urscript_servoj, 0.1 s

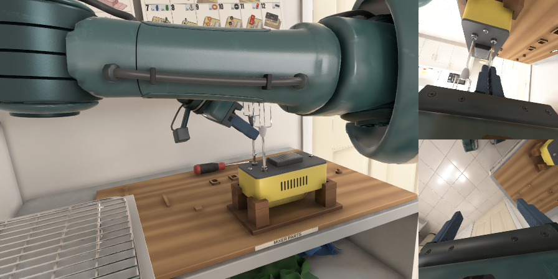R joints 132 15 -101 81 -50 97 -115, 416 -27 1236, 0 0 -100, 0 100 0, 110. L joints 73 117 -76 121 -38 61 110, 312 372 1073, 38 -67 -64, 87 50 0, 4. Torso joints 415. Base. Camera -270 352 1213, 95 18 -25, 16 -98 -9
servoj([2.3112, 0.2581, -1.7607, 1.4197, -0.8688, 1.6980, -2.0038]) # right
rq_move(0) # right
servoj([1.2710, 2.0399, -1.3250, 2.1082, -0.6572, 1.0651, 1.9161]) # left
rq_move(247) # left
set_torso([0.415])
set_base([0.000, 0.000, 0.0000])

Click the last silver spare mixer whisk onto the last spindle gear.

servoj([1.2684, 2.0384, -1.3330, 2.1083, -0.6582, 1.0590, 1.9091]) # left
rq_move(255) # left
set_base([0.000, 0.000, -0.0002])
